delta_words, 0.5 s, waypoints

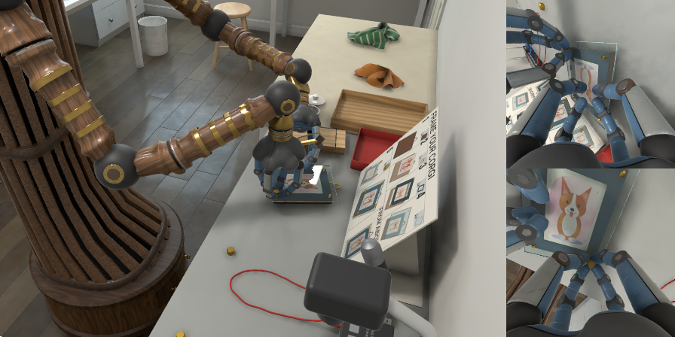R 78 778 863, 0 100 0, -47 0 -88, 12, tips 0 -15 179, 17 0 179, 0 17 179, -16 0 178. L 151 776 971, 2 67 -75, -71 53 46, 22, tips 0 18 176, 23 0 179, 0 -24 178, -19 -3 177. Base. Camera 822, 1 63 77, 100 -2 0

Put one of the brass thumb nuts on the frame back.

R right 0 ccw 3 open 2t500499500i502500500m500501500r498500500 L down 10 near 1 tipaway 0 open 16t500516507i500500500m500500500r487508505 B500500500
